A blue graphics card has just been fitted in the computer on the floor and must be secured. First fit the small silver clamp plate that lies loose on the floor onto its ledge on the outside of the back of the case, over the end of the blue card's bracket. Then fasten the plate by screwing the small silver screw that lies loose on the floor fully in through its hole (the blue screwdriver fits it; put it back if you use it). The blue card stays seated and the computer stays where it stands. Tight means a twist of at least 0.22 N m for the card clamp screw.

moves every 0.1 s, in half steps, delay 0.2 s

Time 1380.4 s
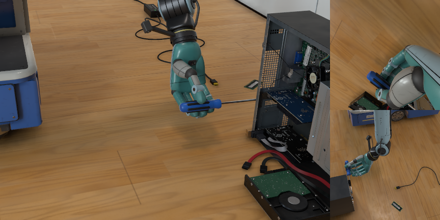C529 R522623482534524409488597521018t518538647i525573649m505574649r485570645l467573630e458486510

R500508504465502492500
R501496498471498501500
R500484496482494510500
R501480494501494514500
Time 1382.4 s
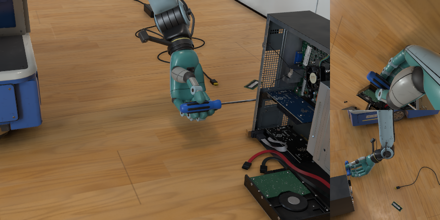C529 R523623481537505407493600503018t518538647i525573649m505574649r485570645l467573630e452499512

Rm501494497r500498499
hold
R500500500
R502500492500494500500
R502502485503490499500
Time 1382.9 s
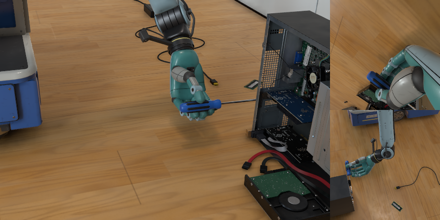C529 R523623481537505407492600502018t518538647i525573649m506574649r485570644l467573630e452500512

R502500485511490502500
R501496491522492506500
R500492496530496512500
R500490500534500514500
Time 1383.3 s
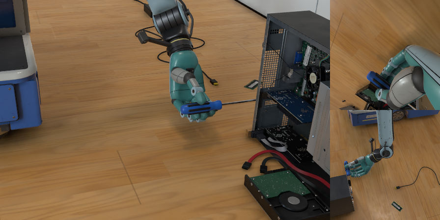C529 R523623479540507409492600504018t518538647i525573649m506574649r485570644l467573630e453495511

R499490513526512511500
R498492527514522508500
R493498526496522502500
R496502518480514497500
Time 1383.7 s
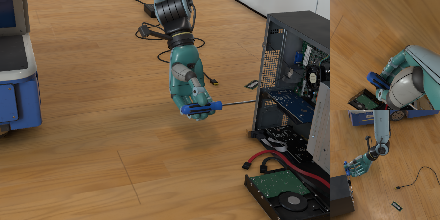C529 R523622480539523411486597520018t517538647i525573648m506574649r485571644l467573630e458486509

R496506510469506493500
R497508501466500491500
R499508486473490490500
R502506473486480492500
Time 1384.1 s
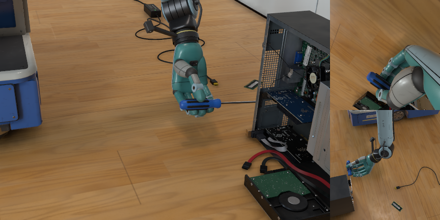C529 R522622483531515406489599512018t517537647i525573648m506574649r485571644l467573630e454496512

R504502474504478498500t501524492i499486495
R503496483520484505500
R501492494531492510500
R498490499533500511500
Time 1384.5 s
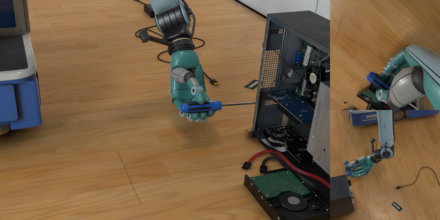C529 R523623480538506408492600503018t517538647i525573648m506574649r485571644l467573630e452498512

R497490512526512511500
R496492526514522508500
R498496527496522502500
R496502518480514497500t502525491
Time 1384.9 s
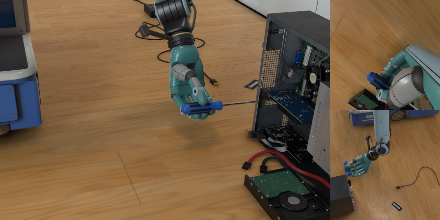C529 R523623480539523411486597520018t517537648i525573648m506574649r485571644l467573630e458485510

R496506510469506493500
R499508502466500491500
R501508487473490490500e461566502
R502506473486480492500e474522489
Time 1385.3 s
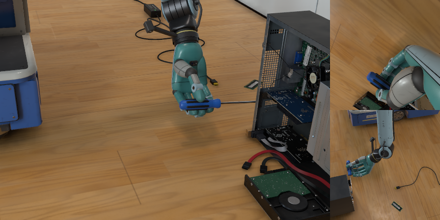C529 R522622482531515406489599512018t517538648i525573648m506574649r485571644l467573630e455495513

R502502473504478498500
R503496483520484503500
R500494493530492509500
R500490500533500511500
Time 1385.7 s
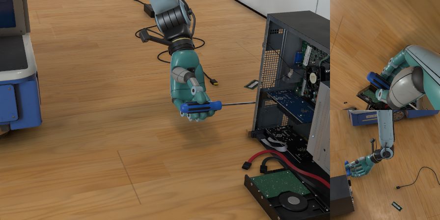C529 R523623479539507408492600505018t517538647i525573648m506574649r485571644l467573630e453496511

R497490512526512511500
R496490526514522508500
R496496526496522502500
R497502520480514497500
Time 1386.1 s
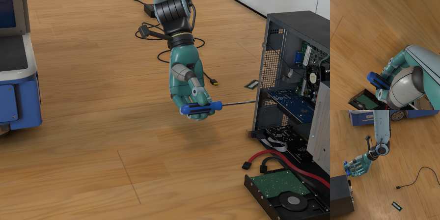C529 R523622480539523411486597519018t517538647i525573648m506574649r485571644l467573630e457486509

R499506509469506493500
R498508503466502491500t503525491
R499506494475494491500
R500506488485488493500
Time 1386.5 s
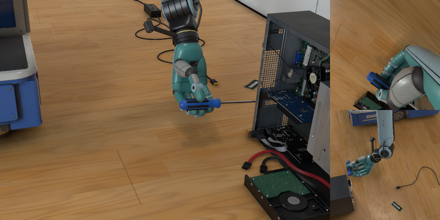C529 R522622483531517407488598514018t517538647i525573648m506574649r485571644l467573630e456492512

hold
R501502491
R500500496498496499500
R501498498
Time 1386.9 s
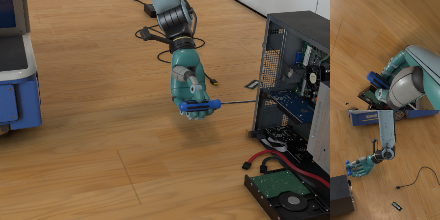C529 R522623481536505407492600503018t518538647i525573648m506574648r485571644l467573630e452500512

hold
hold
R502500501
R502500501
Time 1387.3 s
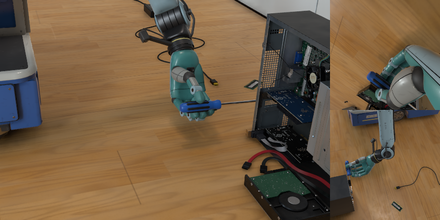C529 R523623481537505407492600502018t518538647i525573648m506574648r485571644l467573630e452500512

hold
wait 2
R502500501
R504500500
hold
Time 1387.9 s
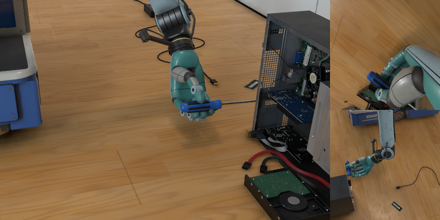C529 R523623481537505407492600502018t518538647i525573648m506574648r485571644l467573630e452500512

hold
R503498502
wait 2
R498498499
R494498499
R489498498
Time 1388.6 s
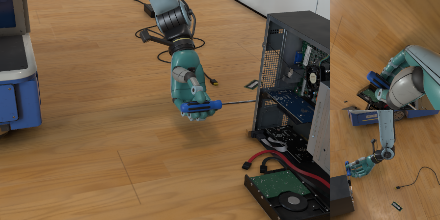C529 R523623481537505407492600502018t519538647i525573648m506574648r485571644l467573630e452500512

R486500496
hold
hold
hold
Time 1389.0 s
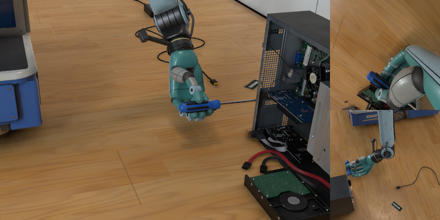C529 R522623481537505407492600502018t519538647i525573648m506574648r485570644l467573630e452499513

hold
hold
R503500499501502498500
R508500498
hold
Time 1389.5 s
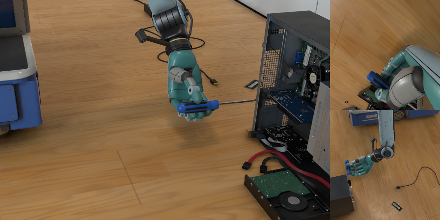C529 R521623480537505407492600502018t519538647i525573648m506574648r485570644l467573630e452499513

R506498499501500498500
hold
hold
hold
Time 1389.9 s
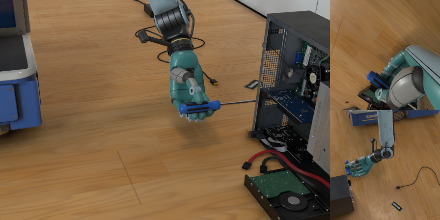C529 R522623480536505407493600503018t519538647i525573648m506574648r485570644l467573630e452499512

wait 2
R502500501
R506500501
R508498502
R508498502
hold
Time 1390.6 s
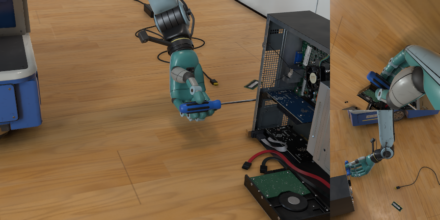C529 R523623480536505407493600503018t519538647i525573648m506574648r485570644l467573630e452499512

hold
hold
R507490497498496503500
R507484493499494506500
R508482491508494510500
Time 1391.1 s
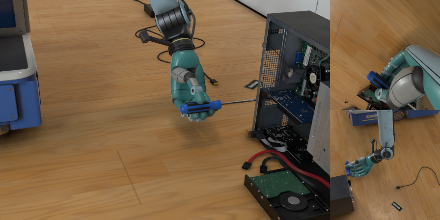C529 R523623480536505407493600503018t519538647i525574648m506574648r485570644l467573630e452499512

R506484494520496513500
R507486497530498512500
R506490501534502509500
R504502509529508499500
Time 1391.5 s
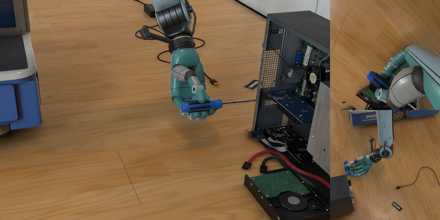C529 R523621479538511408487599507018t519538647i525574648m506574648r485570644l467573630e456491511

R503514518519514488500t500524491m499494498r500499500
R503518518501514484500
R503516514484510483500
R505510508473506486500
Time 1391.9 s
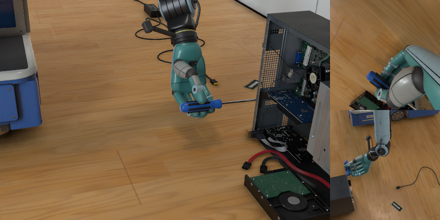C529 R523623480535524409488597521018t519538647i525574648m505574649r485571644l467573630e458487510

R504506505467502489500
R506492494472492499500
R507480485482484510500
R507474485499484516500
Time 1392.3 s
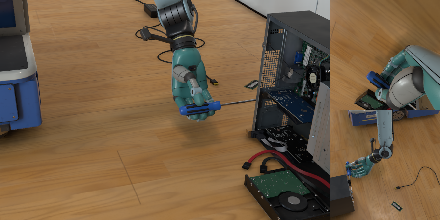C529 R523624481532512406495599511018t519538647i525574649m505574649r485571645l467573630e454496512

R508478491517490515500e527430486
R507482497528496512500
R507488500533502511500
R504500509528508501500
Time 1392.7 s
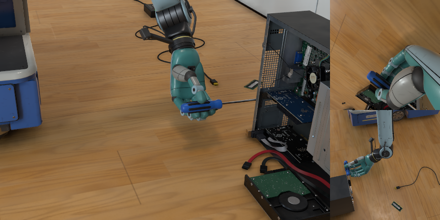C529 R523622479538512408488599507018t519538647i525574649m505574649r485571645l467573630e456491511

R503514518519514488500t499524491i500485495r500497499
R503520518502514482500
R503516514484510483500
R505510508472504485500
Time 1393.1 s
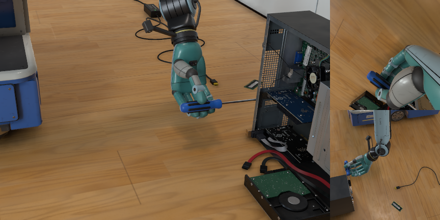C529 R523623480535524409488597521018t519538647i525574649m505574649r485571645l467573630e457487509

R504504505467500489500
R506492494472492499500
R507480485482486510500
R507474485499486516500
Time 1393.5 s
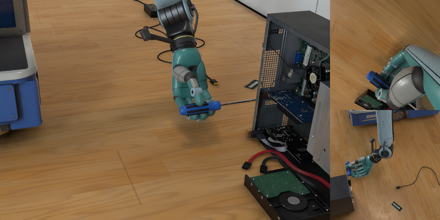C529 R523624481533510406495600509018t519538647i526574649m505574649r485571645l467573630e452499512

R506478490516490517500
R505482496528496515500
R504488500533500511500
R504502509529508499500
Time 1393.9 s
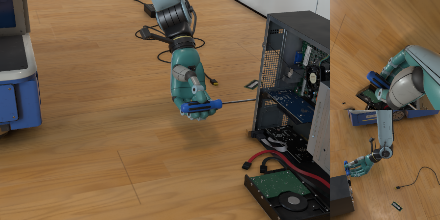C529 R523621479538512408488599507018t519538647i526574649m505574649r485571645l467573630e456491511

R503516518519514488500
R503520518501514484500
R503516514484510483500
R505510508472504485500
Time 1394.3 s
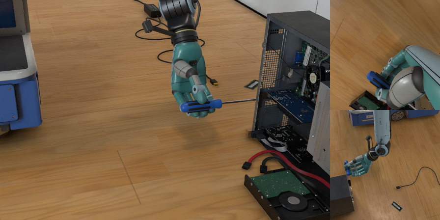C529 R523623480535524409488597521018t519538647i526574649m505574649r485571645l467573630e457487510

R504506505467502489500
R506498499473496495500
R504490493482492503500
hold
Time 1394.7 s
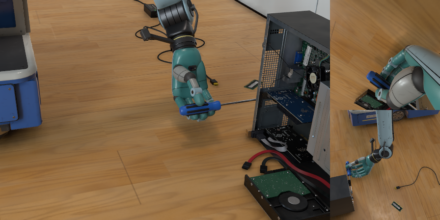C529 R523624481533512406495599511018t519538647i526574649m505574649r485571645l467573630e453497511

R504490498
hold
hold
hold
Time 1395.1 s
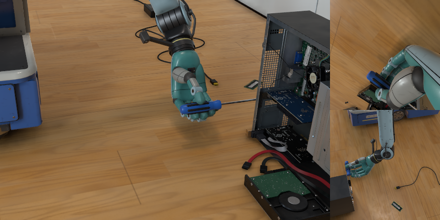C529 R523623480536505407493600503018t519538647i526574649m505574649r485571645l467573630e452500512

R503504502501500494500
R505510503505500489500
R505508503514500492500t498524491
R506502501524498499500
R504494500532498506500
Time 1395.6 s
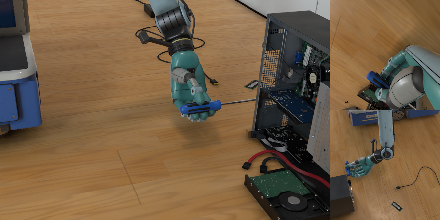C529 R523624480536505407496600504018t519538647i526574649m505574649r485571645l467573630e451500512

R504488500533498511500e533414478
R504474500523500519500
R506464501509500524500
R506470501491500518500
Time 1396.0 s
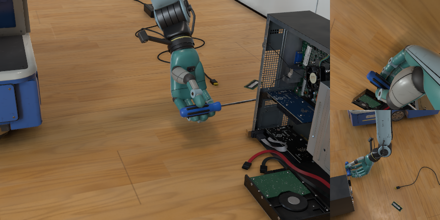C529 R523624480536520409493598518018t518538647i526574649m505574649r485571645l467573630e456489509

R506482501477500507500
R506496501469500497500
R503504502467498489500
R502518504477498481500
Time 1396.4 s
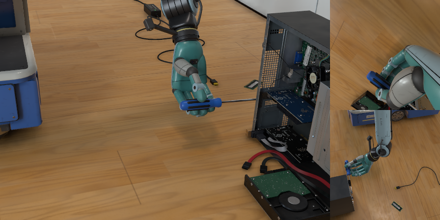C529 R523621480534519408485598515018t518538647i526574649m505574649r485571645l467573630e457490511

R502528504492498474500
R505524503510500480500
R505512503524498491500
R504498500531498503500
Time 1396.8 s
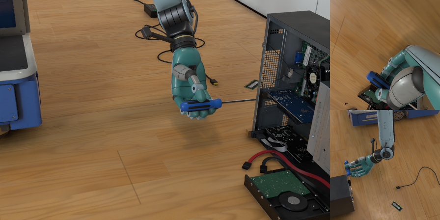C529 R523623480535506407494600504018t518538647i526574649m505574649r485571645l467573630e452499512

R504490500534498509500
R504476500523500519500
R506466501509500524500
R506470501491500518500
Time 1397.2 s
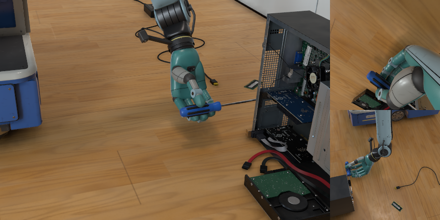C529 R523624480536520409493598519018t518538647i526574649m505574649r485571645l467573630e456489509

R506482501477500507500
R506496501469500497500
R503504502466498491500
R502518504477498481500
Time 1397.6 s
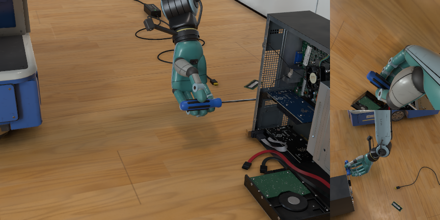C529 R523621480534521409485597517018t518538647i526574649m505574649r485571645l467573630e458487510

R502528504492498474500
R503524502510498480500
R505512503524498491500e504468486
R504498500531498503500
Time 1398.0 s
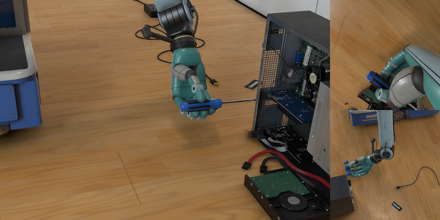C529 R523623480535506407494600504018t518538647i526574649m505574649r485571645l467573630e452499512

R504490500534498509500
R504476500524500517500t498523492m501493497
R506464501509500524500
R506468501491500518500
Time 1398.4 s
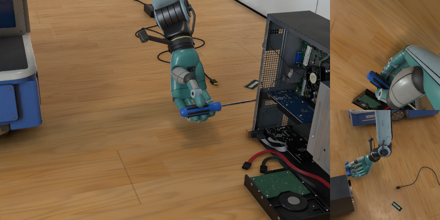C529 R523624480536520409493598519018t518538647i526574649m505574649r485571645l467573630e455489509

R506482501477500507500
R503496502469500497500
R503504502466498491500
R502510504475498487500
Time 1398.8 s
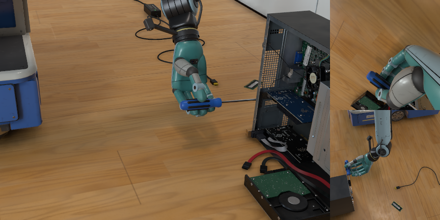C529 R523621480535519408485598515018t518538647i526574649m506574649r485571645l467573630e457490511

R503514502486498484500
R503512502
R503508502
hold
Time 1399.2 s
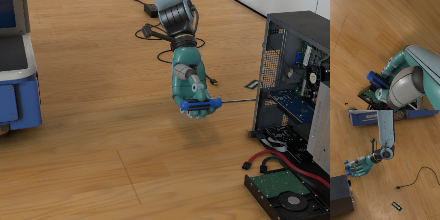C529 R523622480535506407491600503018t518538647i526574649m506574649r485571645l467573630e452499512

hold
hold
R505500496500494496500
R506502490503490495500
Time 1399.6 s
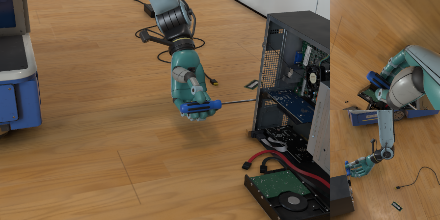C529 R523623480536505407493600502018t518538647i526574649m506574649r485571645l467573630e452500512

R506500490513490498500
R507496493523492505500
R507492497531496510500
R504488500533500511500
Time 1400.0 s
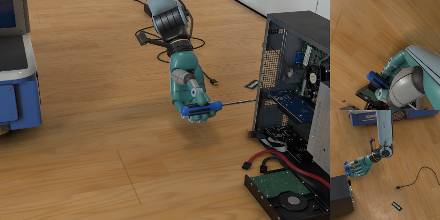C529 R523623479540509409494600507018t518538647i526574649m506574649r485571645l467573630e452496511

R503482514525510513500
R502480527512520512500
R502486527495518509500
R503494518480512502500
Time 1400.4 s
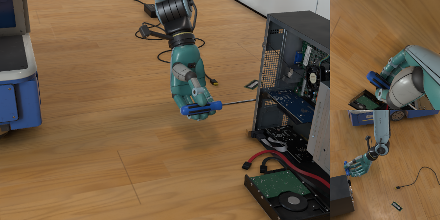C529 R523622480536523410488597520018t518538647i526574649m506574649r485571645l467573630e457486509

R504500509470506496500
R503504502466500491500
R506510490475490487500
R506514478488480485500
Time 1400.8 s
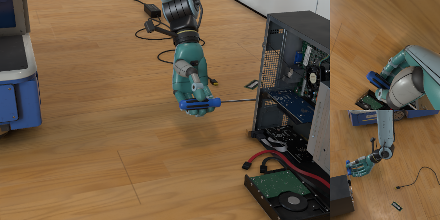C529 R523622482531512406489599509018t518538647i526574649m506574649r485571645l467573630e455495512

R506508478506480490500
R506500487522486499500
R505494496531492507500
R504488500533498511500
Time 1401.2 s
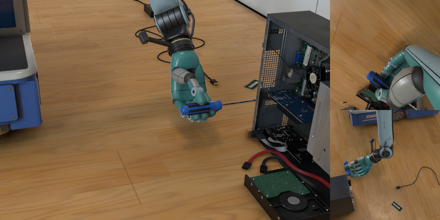C529 R523623479539509408494600507018t518538647i526574649m506574649r485571645l467573630e453496511

R504484512525508513500
R501480524513518513500
R503486525495518509500
R503494518478514501500m500494497r501496498
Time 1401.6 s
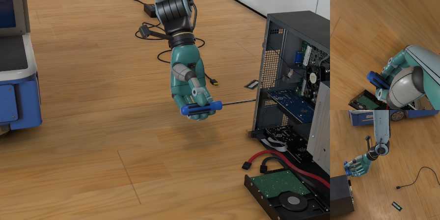C529 R523623480538523410489597520018t518538647i526574649m506574649r485571645l467573630e457487509

R503502511468506494500
R504504505466500491500
R504506498474494489500m500494498r500497499
R504506490485490491500e471540498
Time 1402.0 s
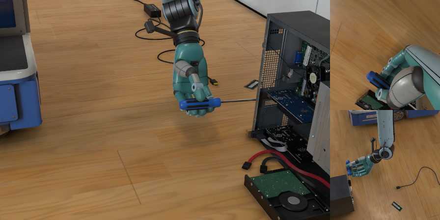C529 R523622482531512406489599509018t518538647i526574649m506574648r485570644l467573630e455495512

R505504491493490493500
R503502495498492496500
hold
hold
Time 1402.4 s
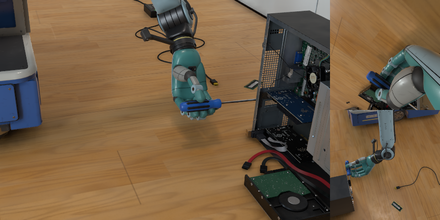C529 R523622481535504406493600502018t518538647i526574649m506574649r485571644l467573630e452500512

hold
hold
R506496494500494500500
R507494488501490503500
R507492485510488506500
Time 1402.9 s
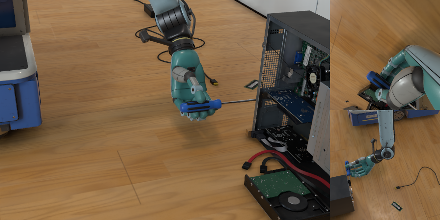C529 R523623480536504407494600502018t518538647i526574649m506574649r485571644l467573630e452500512

R506490490523492509500
R505488496530496512500
R504488500535502512500
R502494515527512505500
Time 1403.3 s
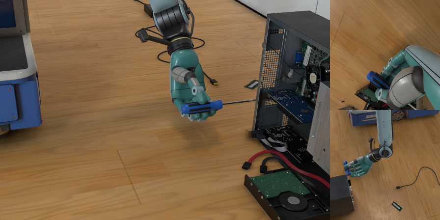C529 R523622479540511409490599507018t518538647i526574649m506574649r485571644l467573630e455492510

R501500529517520499500
R501506529499520494500
R502508520482514491500
R504508509470506491500
